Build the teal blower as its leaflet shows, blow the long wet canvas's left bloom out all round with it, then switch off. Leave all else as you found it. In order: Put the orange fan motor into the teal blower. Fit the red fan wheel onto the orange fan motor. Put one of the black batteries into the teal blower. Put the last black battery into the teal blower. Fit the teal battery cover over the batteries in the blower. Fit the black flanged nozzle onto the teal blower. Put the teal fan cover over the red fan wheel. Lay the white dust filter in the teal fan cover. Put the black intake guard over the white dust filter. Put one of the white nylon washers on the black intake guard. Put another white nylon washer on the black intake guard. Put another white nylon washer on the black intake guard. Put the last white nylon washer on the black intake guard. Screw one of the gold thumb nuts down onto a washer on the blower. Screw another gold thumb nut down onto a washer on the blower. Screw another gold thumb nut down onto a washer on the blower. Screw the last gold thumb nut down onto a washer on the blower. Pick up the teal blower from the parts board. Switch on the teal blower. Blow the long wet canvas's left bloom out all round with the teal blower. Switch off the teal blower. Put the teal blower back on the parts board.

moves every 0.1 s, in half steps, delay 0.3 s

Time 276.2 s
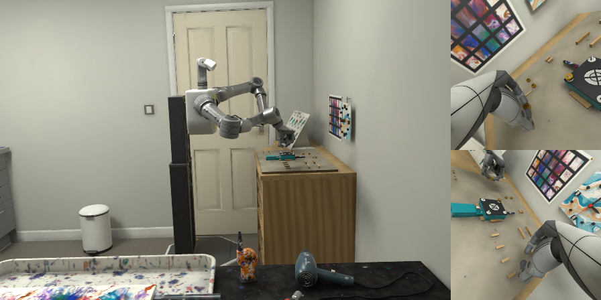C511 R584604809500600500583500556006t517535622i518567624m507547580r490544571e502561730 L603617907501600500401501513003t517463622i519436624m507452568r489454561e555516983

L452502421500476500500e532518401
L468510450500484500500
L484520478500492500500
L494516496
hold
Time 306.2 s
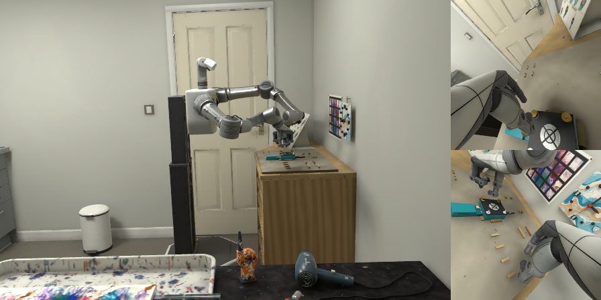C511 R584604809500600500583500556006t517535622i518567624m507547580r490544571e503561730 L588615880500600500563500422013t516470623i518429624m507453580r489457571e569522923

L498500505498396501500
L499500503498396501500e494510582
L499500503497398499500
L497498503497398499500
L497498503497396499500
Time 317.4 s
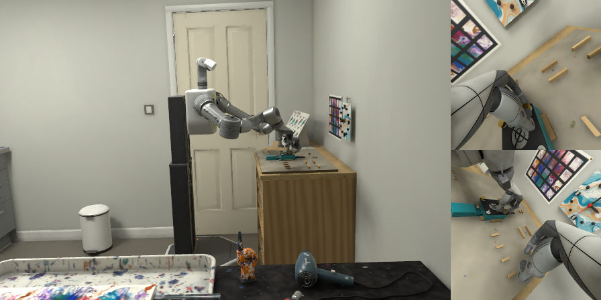C511 R584604808500600500583500556006t517535622i518567624m507547580r490544571e502561730 L606624862500600501400500508004t518463622i519434623m507452568r489453560e555585950

L501498504498606501500t499494498
L501498504498598501500t499494498i501507498
L503498503499590503500t499494498
L503498503499588503500t499494498
L503498501499590503500t499494499
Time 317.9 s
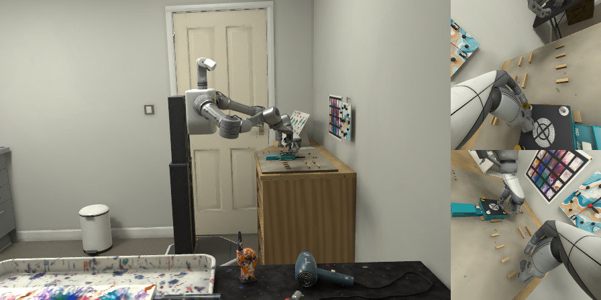C511 R584604809500600500583500556006t517535622i518567624m507547580r490544571e502561730 L606624862501600502454499589004t517463622i519435622m507452568r489453560e560565965

L500498500501598502500t498494498
L497498499501606502500t498494498
L497498499501608502500t498494498
L497498497501608502500t498494498
L497498497503610501500t498494498
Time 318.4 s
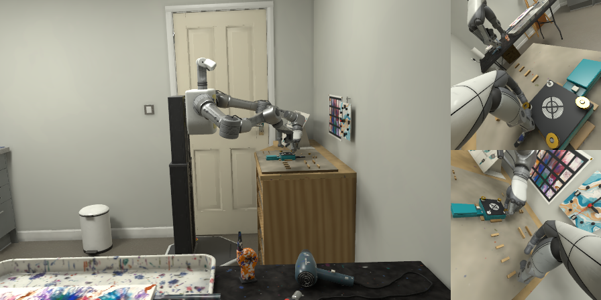C511 R584604809500600500583500556006t517535622i518567624m507547580r490544571e502561730 L607624862502600501538499592003t518463622i518434623m507452568r489453560e566557951

L496498499504610501500t498494498e476474324
L494498500504610499500t498494499
L494496502504608499500t498495499
L493494504504608499500t498496499e469490409
L494494506504608499500t498497499e491482467
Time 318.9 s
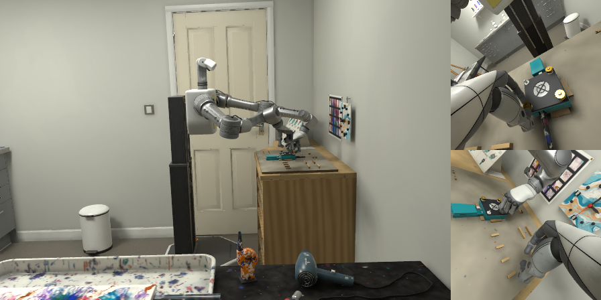C511 R584604809500600500583500556006t517535622i518567624m507547580r490544571e503561730 L607625861501600499599499515003t518462621i518434623m507452568r489453560e566555913

L496498508504590499500t498497499e501484497
L498498507504566499500t498497499i502509496
L498496505502550499500t498497499e506484504
L497498503502540499500t498497499e501516515
L498496505501524497500t498497499e498542520
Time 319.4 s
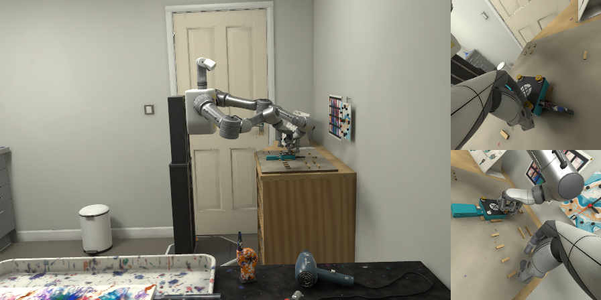C511 R583604809500600500583500556006t517535622i518567624m507547580r490544571e503561730 L606624860500600500565499424002t518461622i518433624m507452568r489453560e563550899

Lt497497499
L499498504500502500500t497496499
L501496502t497495498
L501496502t497495498
L497498503t497496499
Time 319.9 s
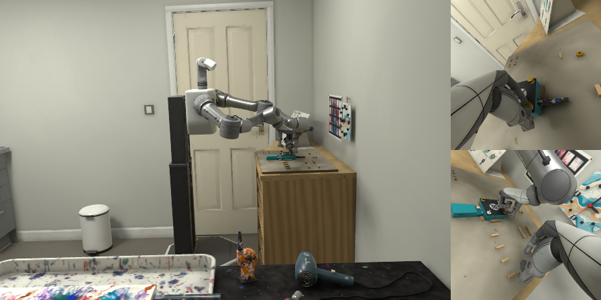C511 R584604809500600500583500556006t517535622i518567624m507547580r490544571e503561730 L605624861501600500545500411003t518462622i519434623m507452568r489453560e564554904

Lt497496499
Lt497496499
Lt497495499
L497498503t497495499
Lt497495498
